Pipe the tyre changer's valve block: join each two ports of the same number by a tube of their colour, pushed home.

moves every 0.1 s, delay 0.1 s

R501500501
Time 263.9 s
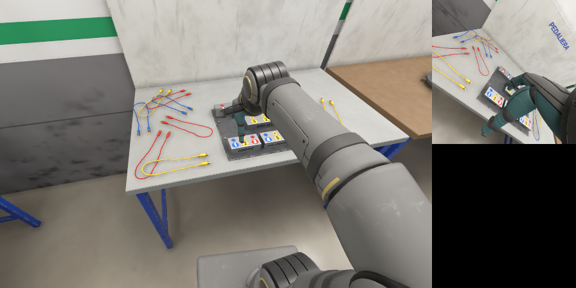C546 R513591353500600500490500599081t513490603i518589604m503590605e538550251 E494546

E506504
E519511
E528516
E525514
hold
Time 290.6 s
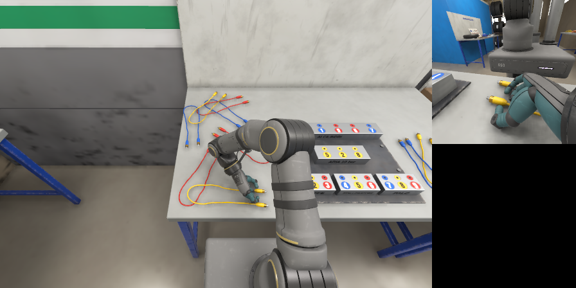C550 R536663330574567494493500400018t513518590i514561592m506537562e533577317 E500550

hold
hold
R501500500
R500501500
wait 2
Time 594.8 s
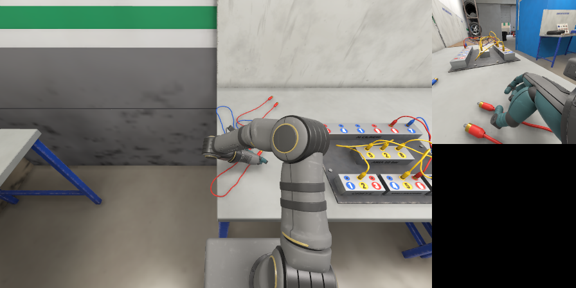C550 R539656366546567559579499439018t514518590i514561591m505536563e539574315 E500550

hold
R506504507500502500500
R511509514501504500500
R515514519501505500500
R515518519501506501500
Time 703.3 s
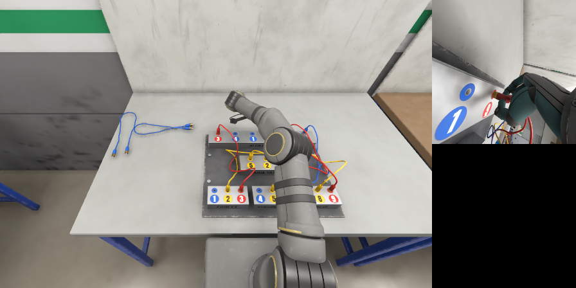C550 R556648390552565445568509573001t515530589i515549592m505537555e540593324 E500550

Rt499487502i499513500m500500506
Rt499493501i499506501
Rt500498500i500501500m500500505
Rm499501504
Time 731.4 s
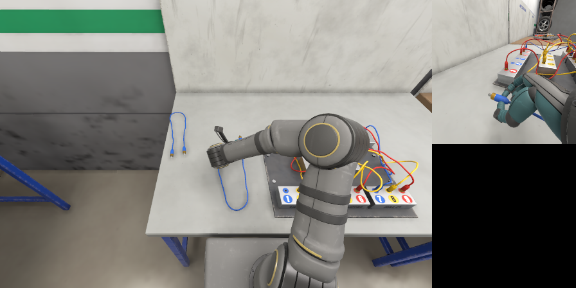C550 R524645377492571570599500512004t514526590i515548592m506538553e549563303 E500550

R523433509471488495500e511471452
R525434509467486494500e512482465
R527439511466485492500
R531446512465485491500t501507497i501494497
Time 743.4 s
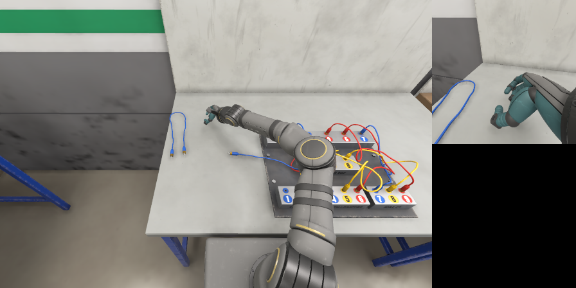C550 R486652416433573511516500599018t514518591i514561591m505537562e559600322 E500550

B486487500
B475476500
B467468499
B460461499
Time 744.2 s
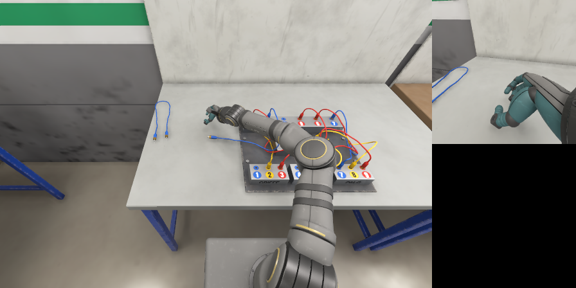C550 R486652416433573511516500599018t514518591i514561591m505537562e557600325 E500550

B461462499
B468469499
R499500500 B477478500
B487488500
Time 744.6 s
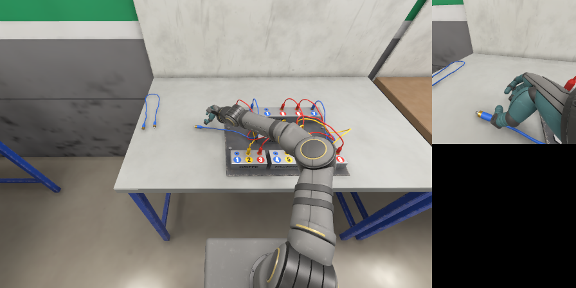C550 R486652416433573511516499599018t514518591i514561591m505537562e557600324 E500550

hold
hold
hold
hold
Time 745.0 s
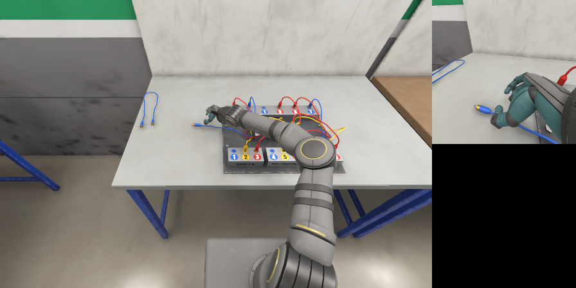C550 R486652415433573511516500599018t514518591i514561591m505537562e559600322 E500550

hold
R491507501500499500500
R482515502500497501500
R475523502500495501500
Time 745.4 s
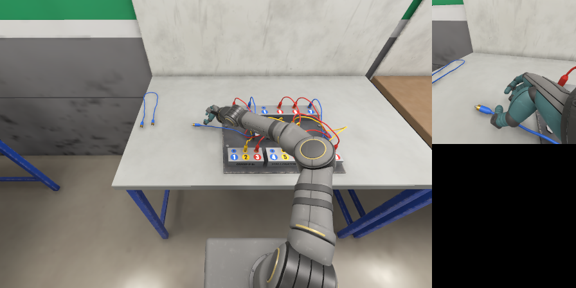C550 R484654416432573510515500599018t514518591i514561591m505537562e558601323 E500550

R474527502500495502500
R480526502
R487524501500498501500
R494517501
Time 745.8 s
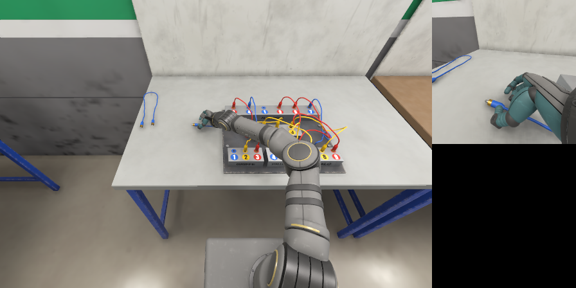C550 R477662416431572507510500599018t514518591i514561591m505537562e553608325 E500550

hold
hold
Rt500503500i500497500
Rt500505500i500495500
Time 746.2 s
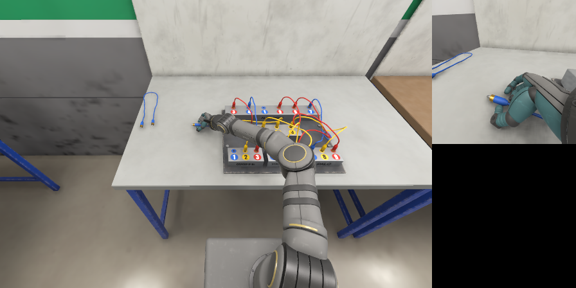C550 R477664416431572507510500600018t514518590i514561591m505537562e552610325 E500550

hold
Ri500495500
Ri501495500
hold
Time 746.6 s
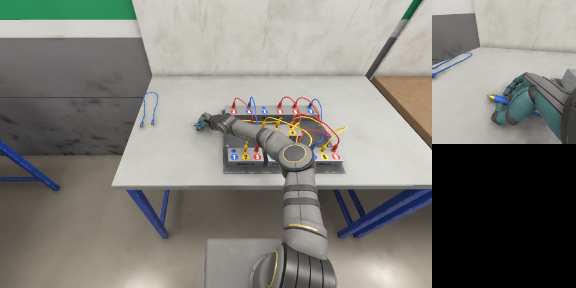C550 R477664416431572507510500600010t515523591i515555591m505537562e552610325 E500550

Rt500502500i501495500
Rt500503500i500495500
Rt500503500
Rt499503500i500495500
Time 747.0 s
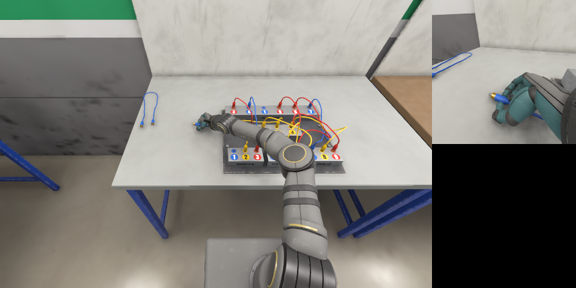C550 R477664416431572507510500600006t515525591i515550592m505537562e552610325 E500550

Rt499499500i500499500
Rt500504498i501495498m500500499
Rt501509496i502491495m500500497
Rt501512494i502489493
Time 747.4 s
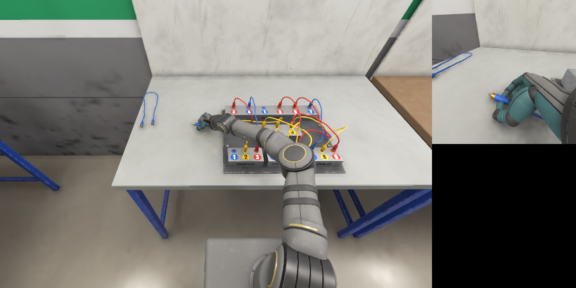C550 R477664416431572507510500600004t515526590i516548591m505537561e552610325 E500550

R501498500t500508497i501492496m500500497
R501489500t500505498i499495498
R501479500i498495498m500500497
R500467500t501506498
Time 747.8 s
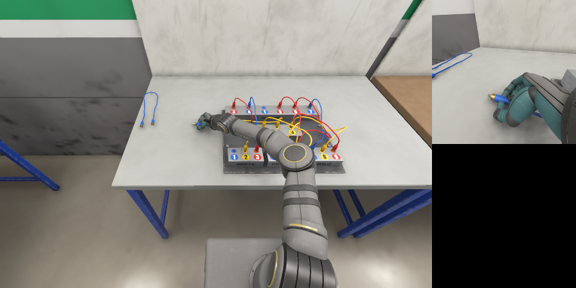C550 R477663416431572507510500600004t514526590i515547591m505537559e552610325 E500550

R500461499m500500497
R500468499
R500480499
Ri501494497m500500498
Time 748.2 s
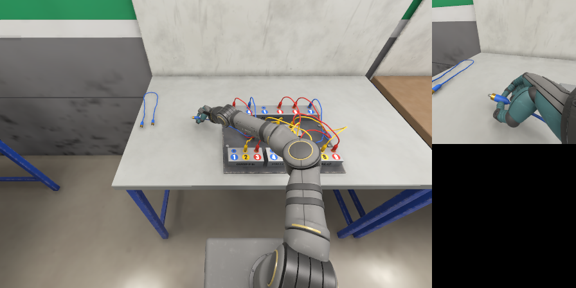C550 R477652416431572507510500600004t514526590i515547592m505537556e553604324 E500550

hold
hold
Rm500500498
R501497500
R504485498500499498500
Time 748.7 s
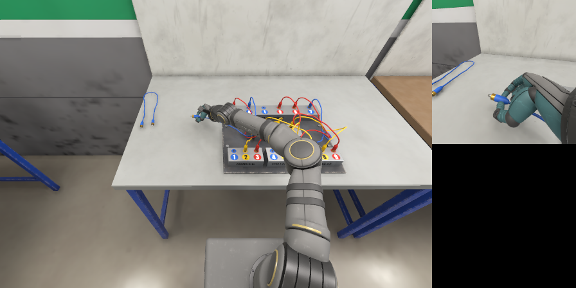C550 R477652416431572507510500600004t514526590i515547592m505538554e553604324 E500550

R508468496499499496500
R516449491499497489500
R524436486499495483500
R531429481499493476500
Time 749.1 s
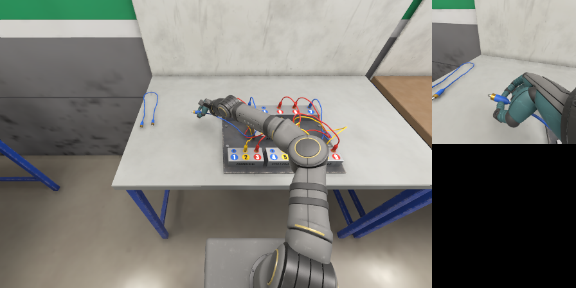C550 R479642415435576505508500600004t514526590i515547592m505537553e555600323 E500550

R536427477499491471500t501508497i501493497m500500499
R542431472499490467500t501509496i502492496
R548438468499490465500t501510496i502491495
R555450464500490463500t501511495i502490494
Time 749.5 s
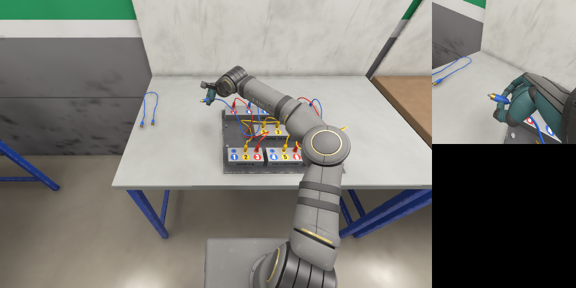C550 R491621408460592501500499600003t514526590i516547592m505537553e557587318 E500550

R560463462501489462500t502512495i501489493
R564477460503489462500
R566488459504489462500
R568496458505490462500
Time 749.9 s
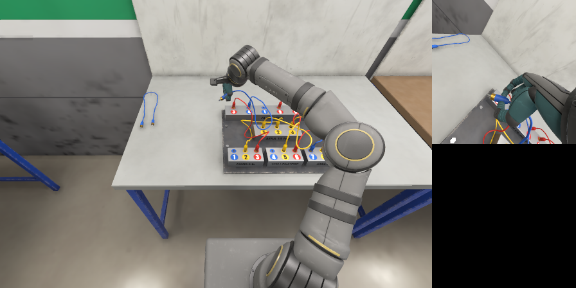C550 R510610396498600500488500599003t514527590i516547592m505537553e561574309 E500550

R569500457506490462500
R570504456506490463500
R571509456507490464500e517476439
R568521457507491465500e515482441
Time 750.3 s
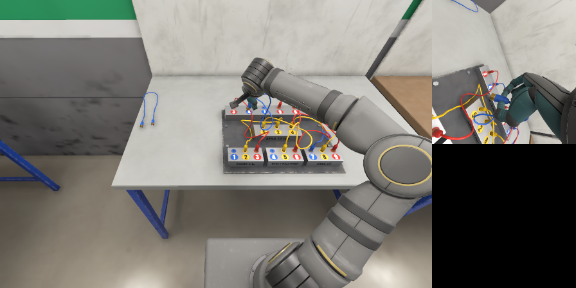C550 R532610384536593509477499597003t514527590i516547592m505537553e568564293 E500550

R562536461508492468500
R547553470507493473500
R531565479506494478500e495495494
R517567488503495486500e497502514
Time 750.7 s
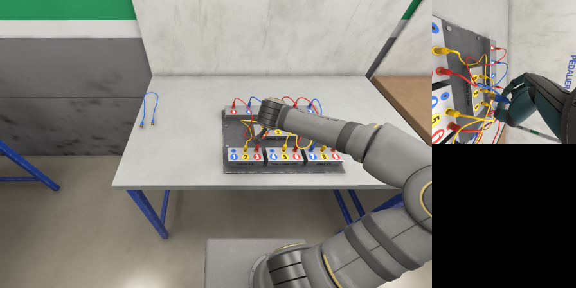C550 R551620373564574521469500595003t514527590i516547592m505537553e571559277 E500550

R508562493t502511495e503510524
R504551496t503512495
R502540498
R501526499500500500500t502509496i501492495
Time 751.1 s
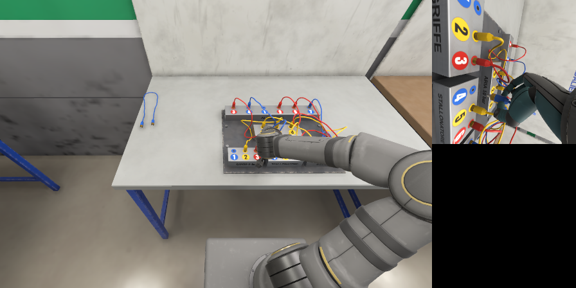C550 R555638370569568524466501594003t514527590i516547592m505537553e572560281 E500550

Rt501510495i501490494
Rt501507498i501493497
Rt501506498i500494497
hold
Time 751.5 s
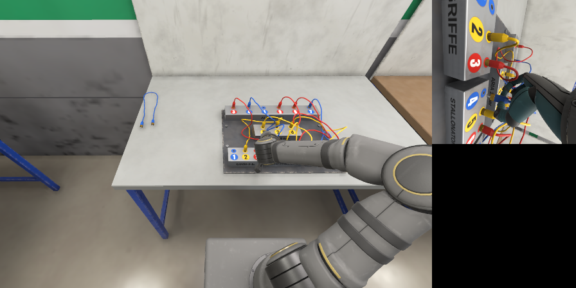C550 R555643370569568524466501594003t514527591i517547592m505537553e573563285 E500550

hold
Rt501507497
hold
R500500501
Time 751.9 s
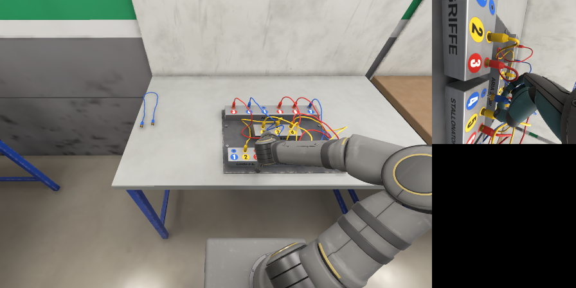C550 R555643370569568524466501594003t514527591i516547592m505537553e573563285 E500550

hold
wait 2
R500501501502500501500
R500502501504500502500
R500504500505500503500
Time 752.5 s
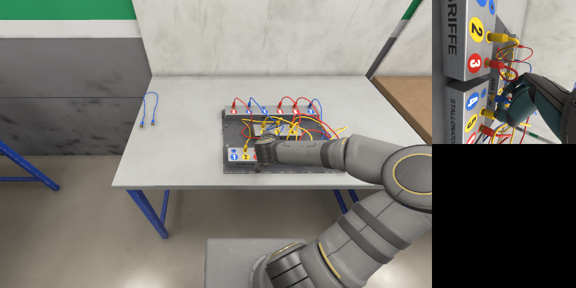C550 R555643370569568524466501594003t514527591i516547592m505537553e573563285 E500550

R500504500505500503500
R500505500504500502500
R500505500
R500505500
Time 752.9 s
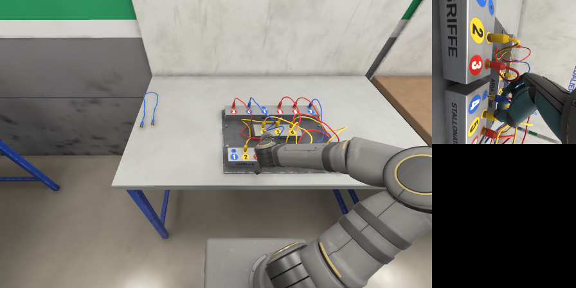C550 R555644370567568528466495594003t514527591i516547592m505537553e574564286 E500550

R501505500
R501505500
R501505500
R500504500t502508497i501492496
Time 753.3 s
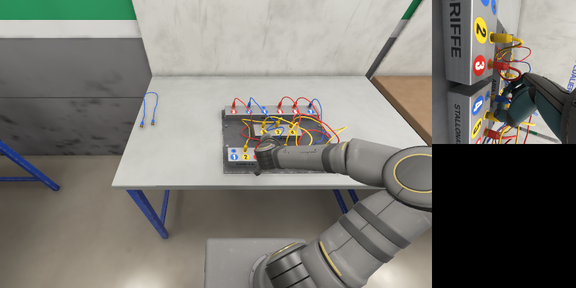C550 R555646370567568528467494594003t514527590i516547592m505537553e575565286 E500550

Rt502509496i501491495
Rt502510496i501490495
Rt502511496i501489494
Rt503512495i502488493
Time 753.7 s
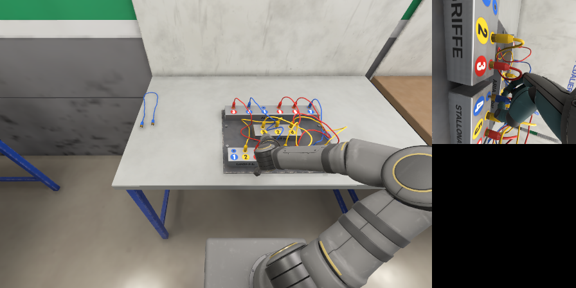C550 R555646370567568529467493594003t513527590i516547592m505537553e575566287 E500550

hold
Rt503513494
hold
R501503500t504517491i503484489
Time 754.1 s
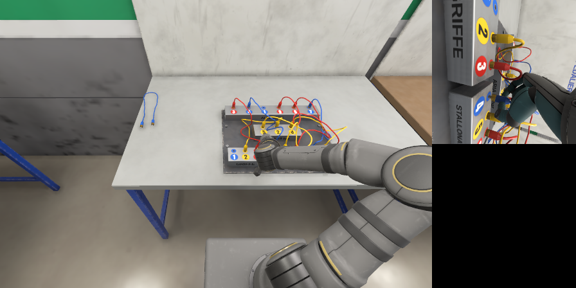C550 R555646370567569529466493594002t513527590i515547592m505537553e575566287 E500550

R501504499t504519489i504482487
R501506499
R501508498
R501508498
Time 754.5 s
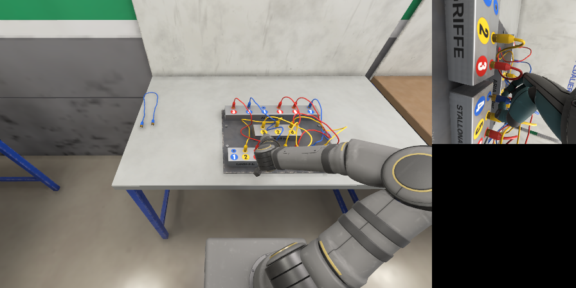C550 R555647370567568529466493594002t512528590i516547592m505537553e575566287 E500550

Re504505503
hold
hold
hold
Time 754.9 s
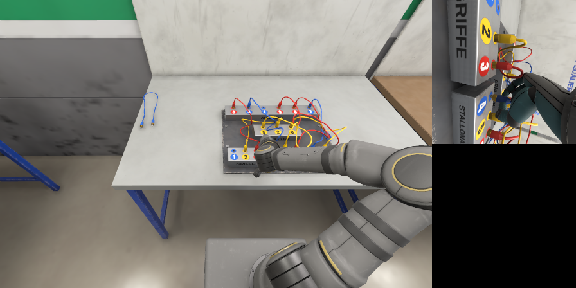C550 R555647370567568529467493594002t512528590i515548592m505537553e576567287 E500550

hold
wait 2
R501507498t506521487i505479484
R501509498t507527481i506475478
R501510497i507474477
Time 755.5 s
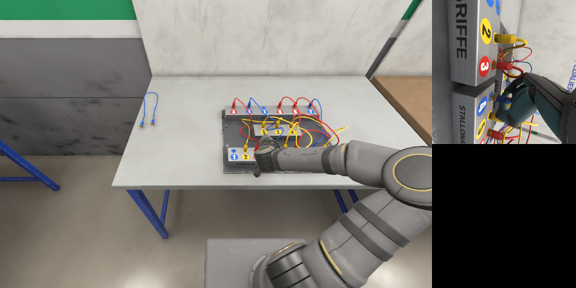C550 R555647370567568529467493594002t511528590i515548592m505537553e576567288 E500550

R501512497t508527480
hold
Rt509526481i507473476
hold
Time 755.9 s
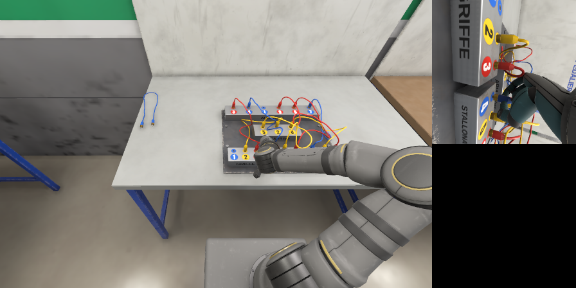C550 R555648370567568529467492594000t510530589i515549592m505537553e576567288 E500550

hold
hold
R501509497
hold
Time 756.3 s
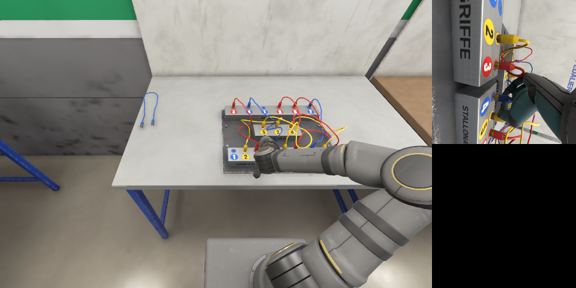C550 R555648370567569529467492594000t509531588i515549592m505537553e576567288 E500550

R501509496
hold
R501508496
hold
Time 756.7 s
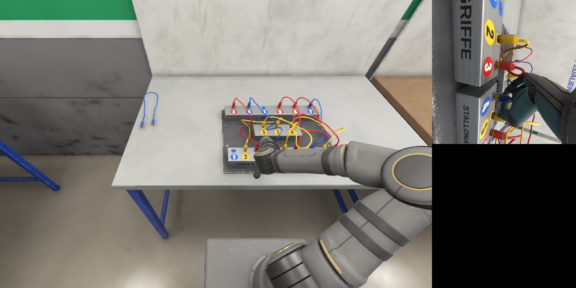C550 R555649370567569529467492594000t509531588i515550592m505538552e576567288 E500550

hold
hold
R501509497
R501510497
R501511496
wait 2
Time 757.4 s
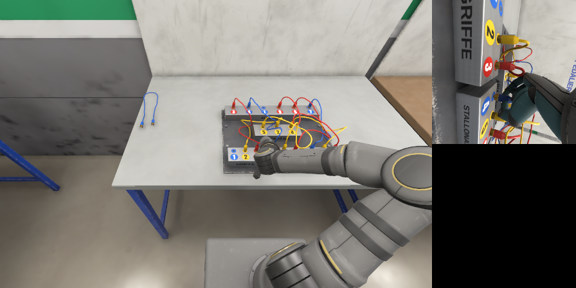C550 R555649370567568529467492594000t509532588i515550592m505538552e576567288 E500550

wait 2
R500504499499500499500
R500500501500500500500t509524483i507472477
R500499501t507517491i505478484m500500502
Rt505501498i501495495m500499506
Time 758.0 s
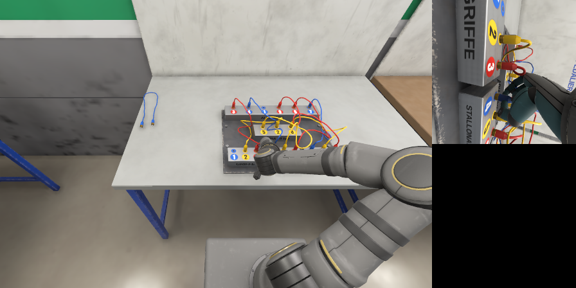C550 R555649369566569529467492594000t510532589i515551592m505538552e577567288 E500550

Rt503489501i499509499m500500507
Rt503486502i499512499m500501507
Rt502485503i498512500m500500504
Rt501493501i499509500m500500504
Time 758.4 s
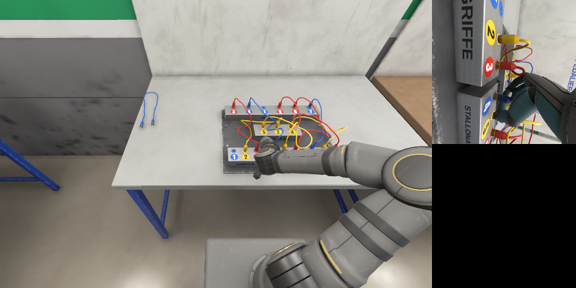C550 R555649369566569529467492594010t513524590i514556591m505537558e576567287 E500550

Rt500499500m500500505
R500501501m500500506
R498499501
R496496500i500499500m499501506e499499500
